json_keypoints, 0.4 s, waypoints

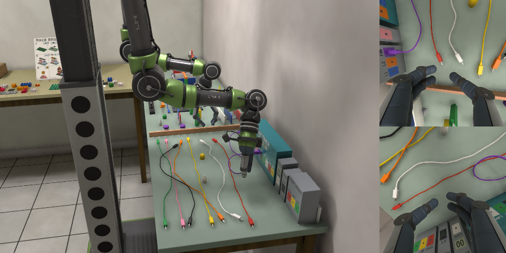R 410 -301 869, -1 3 -100, 44 90 3, 15, tips 0 -17 145, 12 15 146, -12 16 147. L 370 99 868, 21 -10 -97, -97 12 -22, 25, tips 0 22 146, 12 -20 147, -12 -20 147. Base. Camera 70 -1212 1508, 15 89 -44, 98 -17 -2
{"right": {"points": [410.6, -305.1, 989.1, 402.1, -317.0, 868.7, 417.8, -285.2, 869.7], "thumb": [0.0, -17.1, 145.5], "index": [11.5, 15.2, 146.3], "middle": [-11.5, 15.7, 146.7]}, "left": {"points": [345.5, 111.4, 985.1, 348.6, 101.9, 863.5, 392.0, 96.5, 873.2], "thumb": [0.0, 21.6, 145.6], "index": [11.5, -20.2, 146.7], "middle": [-11.5, -20.2, 146.7]}, "base": [0.0, 0.0, 0.000]}

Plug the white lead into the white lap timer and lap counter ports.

{"right": {"points": [357.3, -396.1, 979.2, 344.9, -408.2, 859.1, 369.9, -382.4, 859.3], "thumb": [0.0, -17.3, 145.7], "index": [11.5, 15.7, 146.4], "middle": [-11.5, 15.7, 146.8]}, "left": {"points": [347.6, 80.7, 962.4, 330.9, 71.7, 841.8, 373.3, 86.1, 843.2], "thumb": [0.0, 21.5, 145.6], "index": [11.5, -20.1, 146.6], "middle": [-11.5, -19.9, 146.6]}}
